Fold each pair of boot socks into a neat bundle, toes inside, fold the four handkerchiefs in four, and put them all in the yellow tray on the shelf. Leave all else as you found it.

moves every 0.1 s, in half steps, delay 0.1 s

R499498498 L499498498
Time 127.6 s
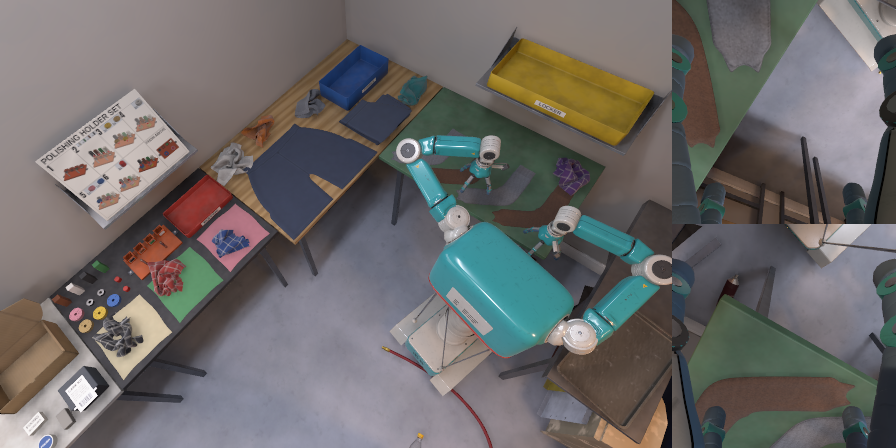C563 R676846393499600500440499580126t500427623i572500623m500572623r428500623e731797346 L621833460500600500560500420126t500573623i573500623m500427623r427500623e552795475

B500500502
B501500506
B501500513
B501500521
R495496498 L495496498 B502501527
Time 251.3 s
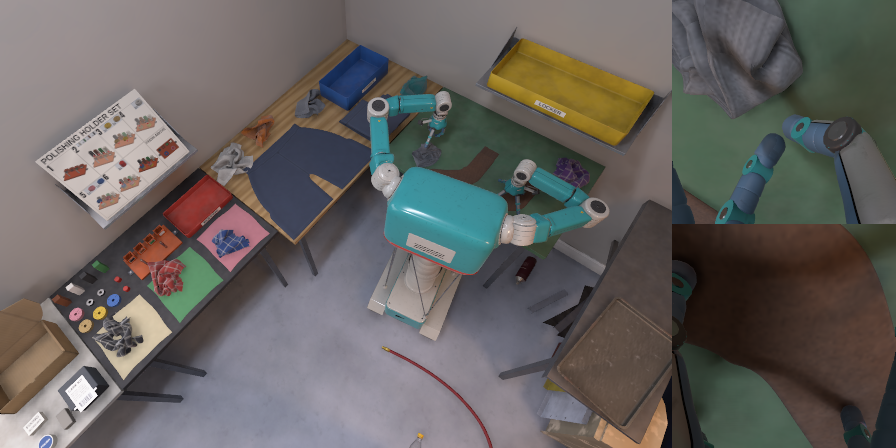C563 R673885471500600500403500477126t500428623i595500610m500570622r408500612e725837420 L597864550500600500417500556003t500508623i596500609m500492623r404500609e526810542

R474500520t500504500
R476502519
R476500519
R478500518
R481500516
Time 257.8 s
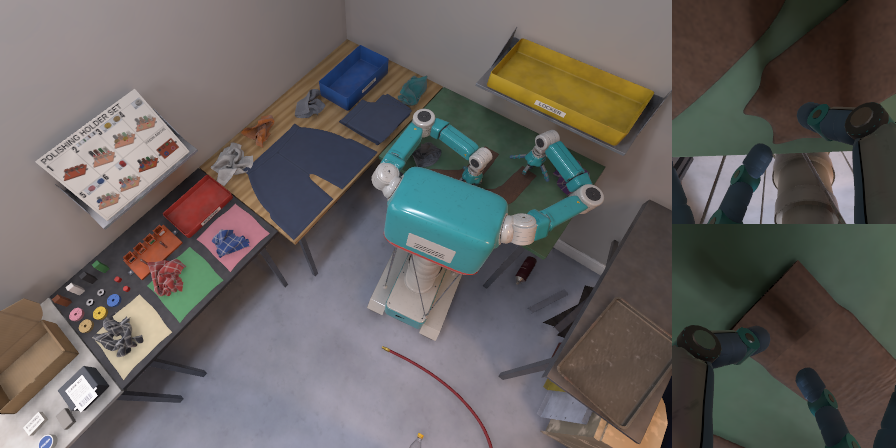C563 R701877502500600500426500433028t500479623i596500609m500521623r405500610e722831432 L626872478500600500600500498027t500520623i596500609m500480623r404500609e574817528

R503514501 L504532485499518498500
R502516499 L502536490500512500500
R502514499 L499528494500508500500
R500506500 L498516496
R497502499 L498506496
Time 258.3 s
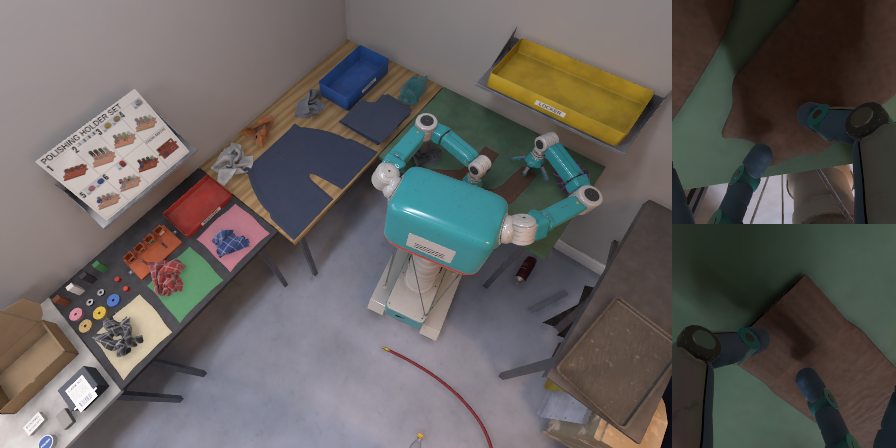C563 R702881502500600500427500432028t500479623i596500609m500521623r405500610e721833432 L626880475500600500599500484027t500520623i596500609m500480623r404500609e576822527

L499500498
hold
hold
R501500497 L497502499
R500506496 L497508499
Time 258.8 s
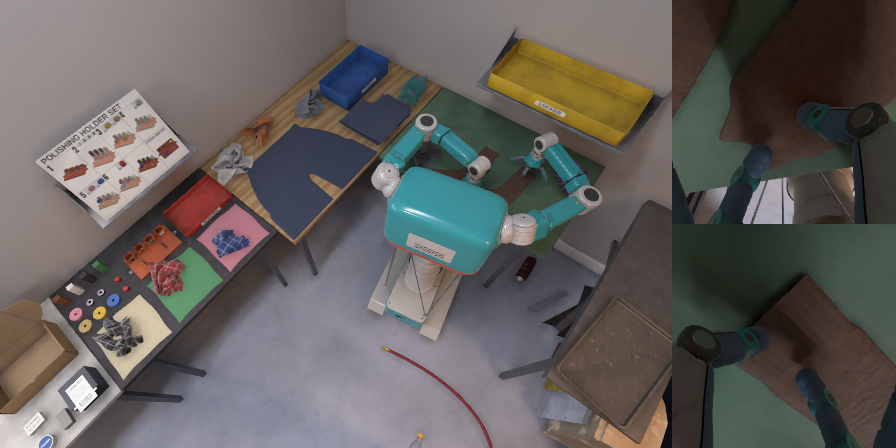C563 R702881502500600500427500432028t500479623i596500609m500521623r405500610e721834432 L626881475500600500599500484027t500520623i596500609m500480623r404500609e576823527

R499512494 L497512499
R500512496 L496514500
R500510496 L495514498
R498510496 L496510497
R498510496 L497510499
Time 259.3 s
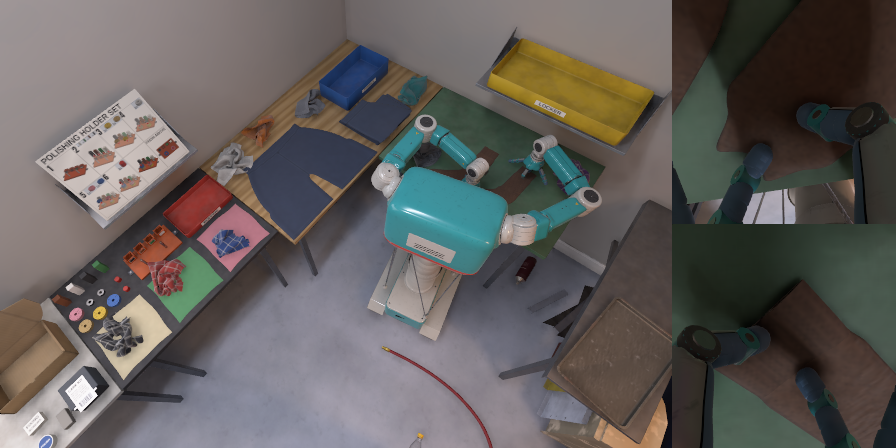C563 R702884501500600500427500432027t500479623i596500609m500520623r405500610e721835432 L626884475501600500599499485026t500520623i596500609m500480623r404500609e576825527

L497508499m500498501
Rt500500501 L497504499501500502500t500502501
R501506497m500502501
Lm500497502
Rt500499501m500502501
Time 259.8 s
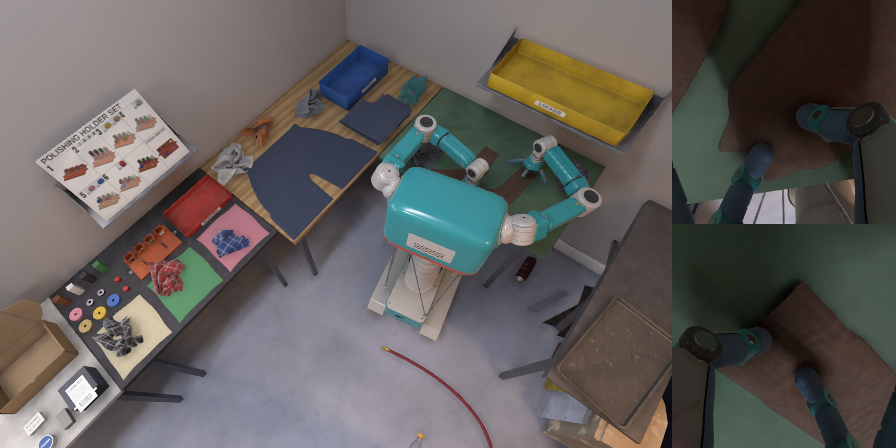C563 R702884501500600501427501432026t500480623i596500609m500520622r405500610e721835431 L626884475501600500599499485026t500520623i596500609m500481622r404500609e576825527

R499504498
Rm500503501 Lm500496502
Rt500498501m500503502 L497502499
Lt500502502m500495502
hold
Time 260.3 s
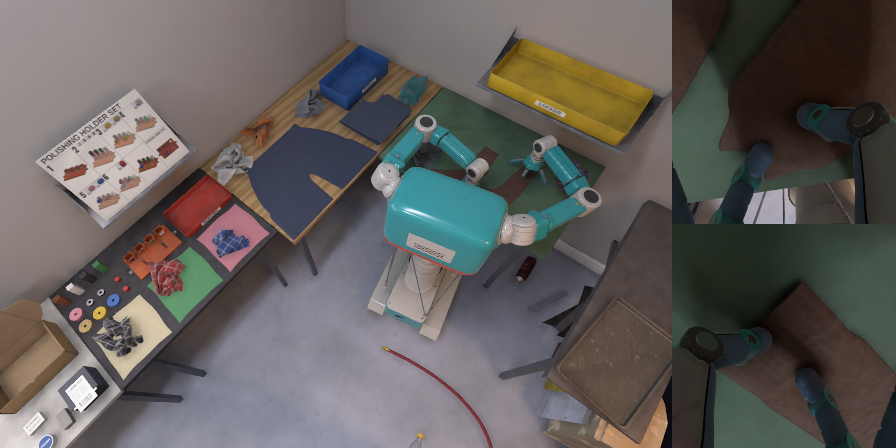C563 R702884501500600501427501432026t500480623i596500609m500520623r405500610e721835431 L625884475501600500599499485026t500520623i596500609m500481623r404500609e576825527

Lt500502501m500495502
Rt500497501
R498506496t500504501m500496501r499500499 L502504499t500495500m500504500
R496506493t500505500m500496500 L505504497m500505500
R493506490t500506500m500495500 L508504498t500495500m500505500
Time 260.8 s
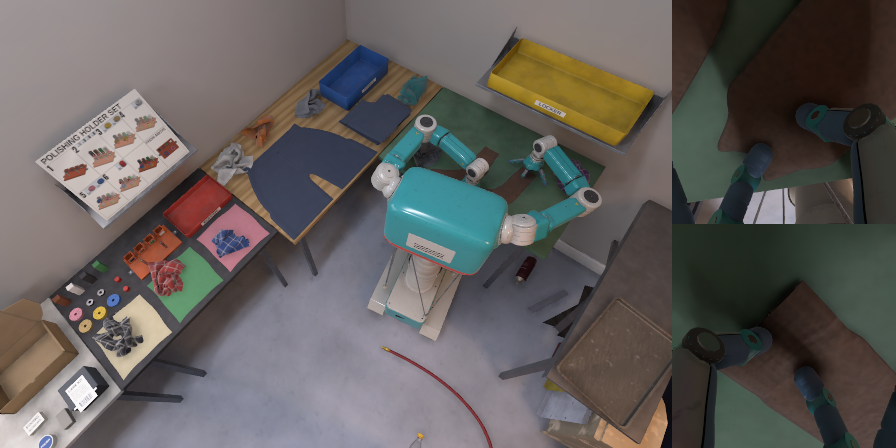C563 R702884501500600501427501432023t500482624i596500609m500518623r405500610e721835431 L626884475501600500599499485024t500518623i596500609m500481623r404500609e576825527

R493506490t500505500m500495500r498500498 L508504498t500495500m500505500
R494504492t500504500m500496500 L506502499t500496500m500504500
R494504492t500504500m500496500 L506502499t500496500m500504500
R494504492t500504501m500496501 L506502499t500496500m500504500
R494504492t500504501 L505502497t500497501m500504501
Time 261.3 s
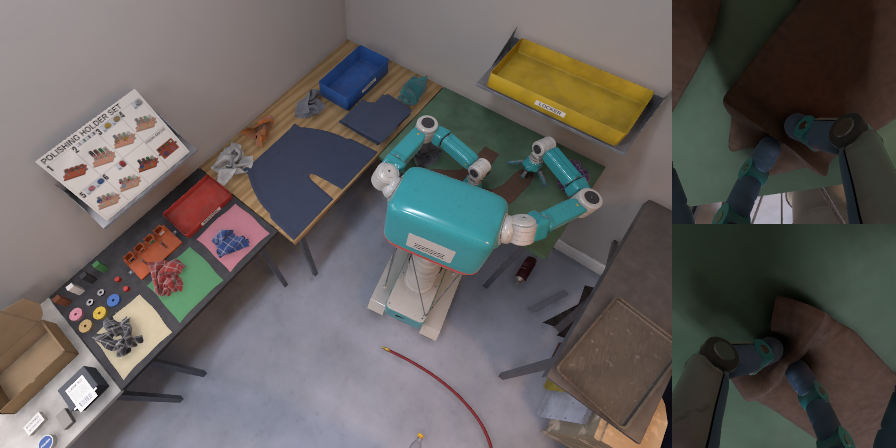C563 R700884500500600501427501432007t500490623i596500609m500510622r406500611e722835430 L628884475500600500599500485007t500509622i596500609m500489622r404500609e577825526

R495506494t500504500m500496500 L504502498t500497501m500503501
Rt500505500m500495500 L502504499t500497501m500504501
R498506496t500500499 Lt500496500m500505500
Rt500502499m500497499 L499504498t500498499m500502499
R499506498t500513493i498500502m500484490r499500499 Lt500489493i498500502m500516490r501500501
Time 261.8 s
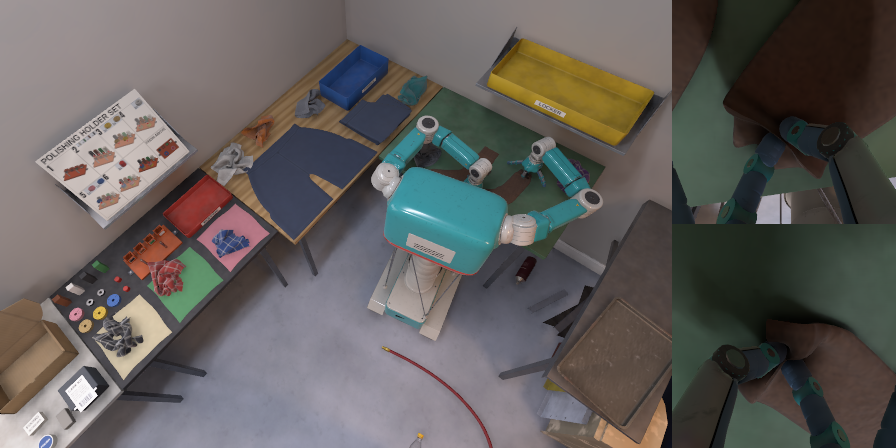C563 R700884499500600501427501432001t500492624i596500609m500507624r406500611e722835430 L629884475500600500599500485001t500506624i596500609m500492624r404500609e578825525

Rt500522486i496500504m500473479r502500501 L499504498t500480486i496500503m500528479r503500503
Rt500527480i495500504m500466469r504500503 L499502498t500474480i495500504m500535469r506500505
Ri495500504r505500504 Li495500504r506500505
Ri495500504r504500503 Li495500504r506500504
Ri495500504 Li494500504r505500504
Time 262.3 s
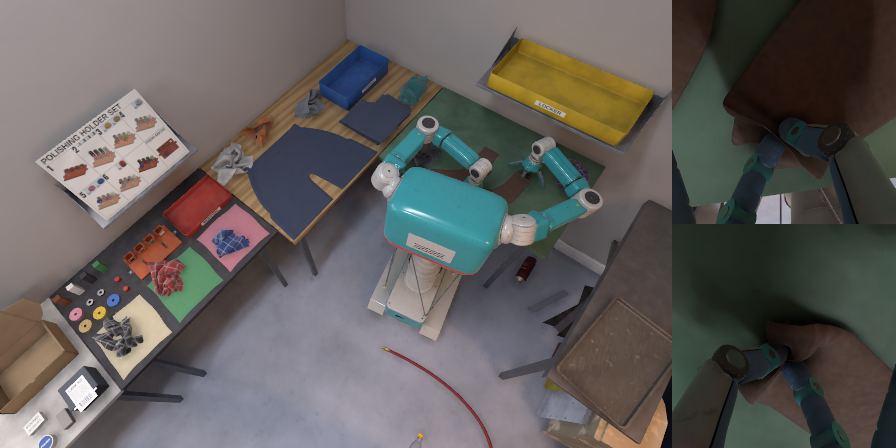C563 R700884499500600500427501432000t500494624i591500613m500507624r413500616e722835430 L629884475500600500599500485000t500505623i590500613m500492623r409500613e578825525

Ri494500504r502500501 Li494500504r505500504
Li494500504r506500504
Ri496500502r501500501 Li494500503r503500502
Ri495500503r503500502 Li494500503
Ri495500503 Li494500503r501500501
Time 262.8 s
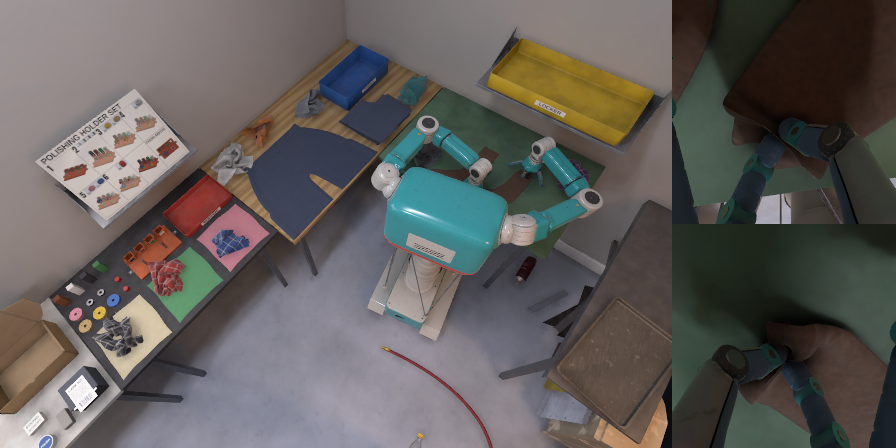C563 R700884499500600500427500432000t500494624i583500618m500507624r415500617e722835430 L629884475500600500599500485000t500505623i581500619m500492623r416500618e578825525

Ri495500503r501500501
Li496500502r501500500
Lr499500499
Rr499500499 Lr499500499
Lr502500501
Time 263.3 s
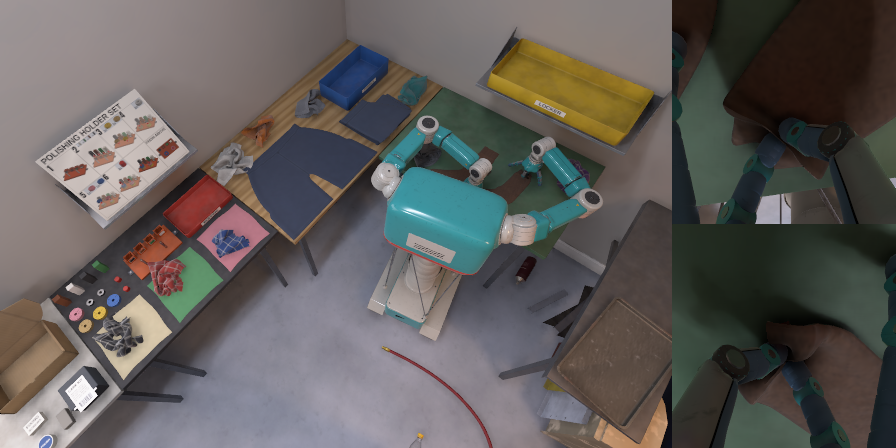C563 R700884499500600500427500432000t500494624i578500621m500507624r417500619e722835430 L629884475500600500599500485000t500505623i576500622m500492623r417500618e578825525

Lr504500502
Rr502500501
Rr503500502 Lr503500502
Rr504500502 Lr503500501
hold
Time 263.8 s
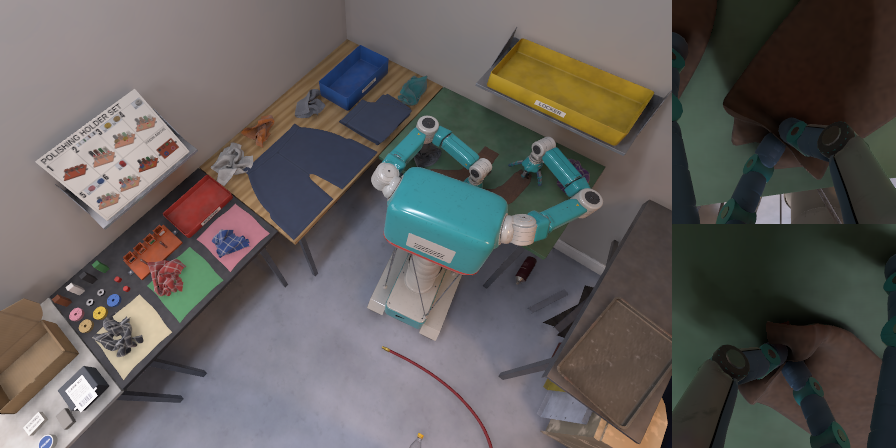C563 R700884499500600500427500432000t500494624i578500621m500507624r418500619e722835430 L629884475500600500599500485000t500505623i575500622m500492623r421500620e578825525

R498504496 Lr501500500
R498500496r502500501 L499498498r502500501
R498496496r503500501 L499492498
R498484496 L499480498
R496472497r502500501 L497468499
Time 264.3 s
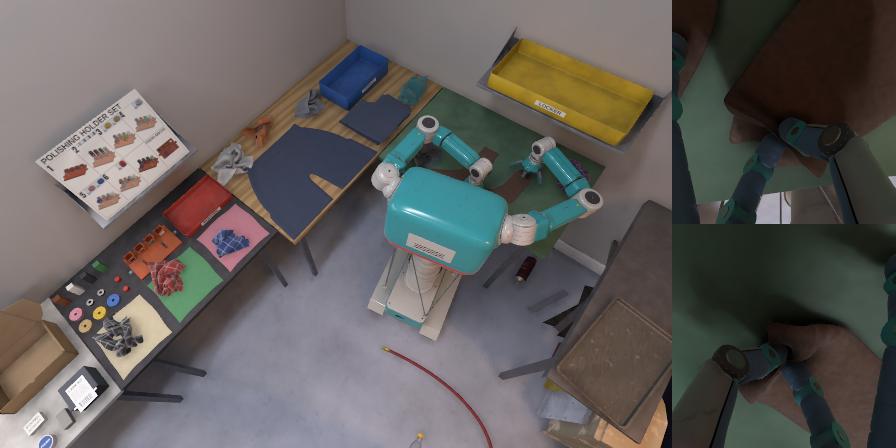C563 R700884499500600500427500432000t500494624i578500621m500507624r422500621e722835430 L629883475500600500599500485000t500505623i575500622m500492623r424500622e578824525

R495462498500498500500r502500501 L494458501
R493460499 L490452503
R486460503500496500500r501500500 L486448507
R479462506500496500500 L480446510
R472466512500496500500 L474450515
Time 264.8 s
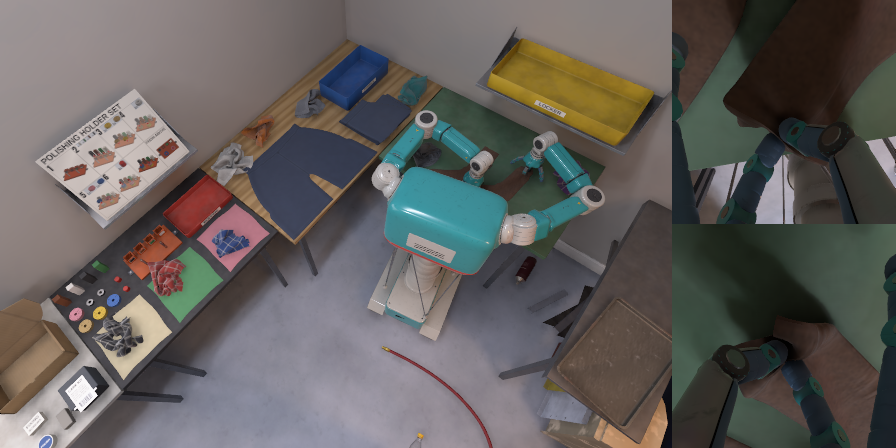C563 R697874499500600500428500430000t500494624i578500621m500507624r425500622e722831431 L626871476500600500599500484000t500505623i575500622m500492623r425500622e576818527

R470472515500494500500 L471456519
R467480519500494500500 L470468520
R465488520500496500500 L466476522
R461492524500496500500 L463482523
R456494529500496500500 L460486527
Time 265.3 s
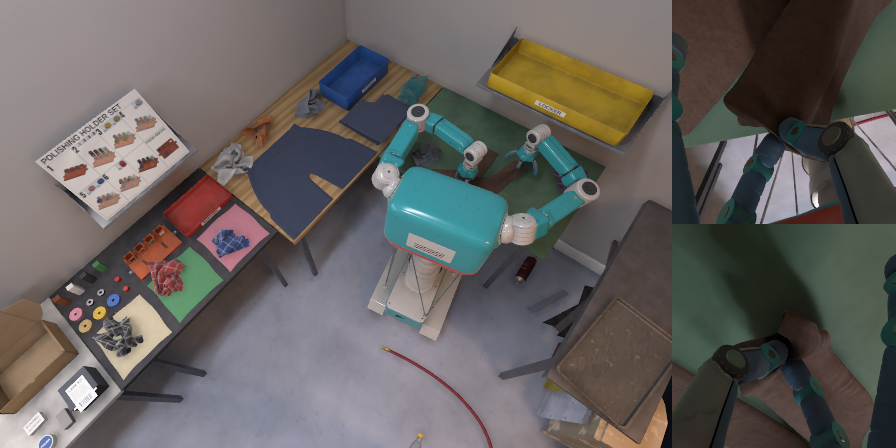C563 R689869504500600500431500427000t500494624i578500621m500507624r425500622e719829438 L618863482501600500599500484000t500505623i575500622m500492623r425500622e568813532

R454494532500496500500 L456490529498500501500
R454494534500496500500 L457492531
R456496533500496500500 L459494530
R459498534 L461498529
R462498535 L464500527
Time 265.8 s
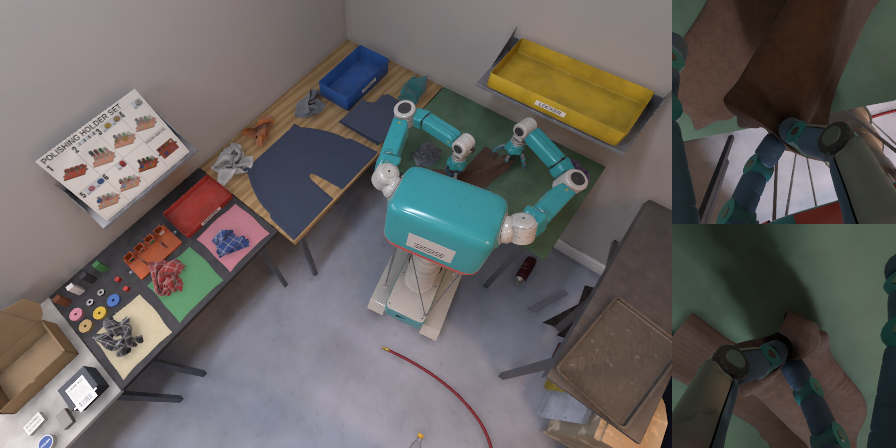C563 R677869513500600499434499425000t500494624i578500621m500507624r425500622e711829449 L607861490500600500599500484000t500505623i575500622m500492623r425500622e555812538

R463496534 L465502524
R468496530 L471502522
R477496525502500499500 L475504517
R484498517 L483502511
R489498510 L490500507
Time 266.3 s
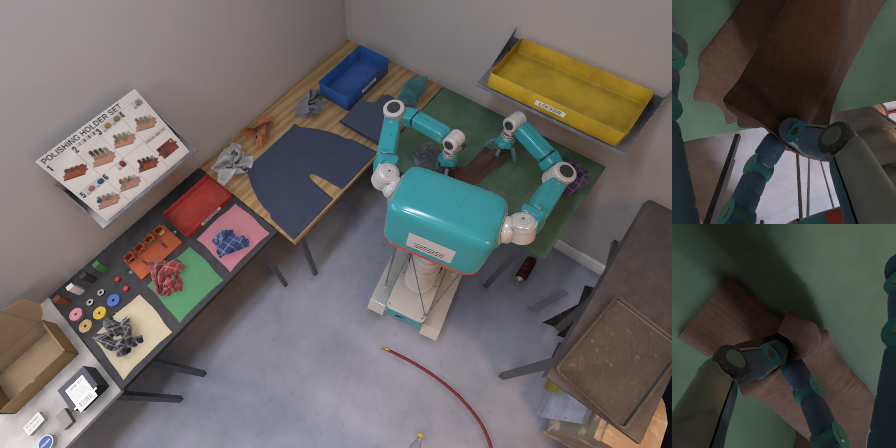C563 R669869522500600500434500425000t500494624i578500621m500507624r425500622e702828458 L599862496500600500599500484000t500505623i575500622m500492623r425500622e544814541

hold
hold
hold
hold
hold
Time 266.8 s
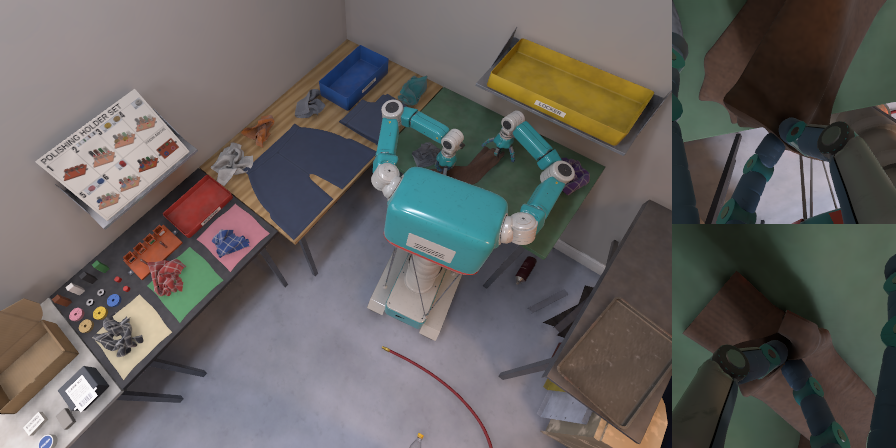C563 R668869523500600500434500425000t500494624i578500621m500507624r425500622e701828460 L598863497500600500599500484000t500505623i575500622m500492623r425500622e542814541

R498498501 L498500501500502500500
R497500504 L496504502500506500500
R495502507 L494510505500510500500
R494504510 L492514506500516500500
R491508513 L489520510500520500500
R490512516502498499500 L488526513500524500500
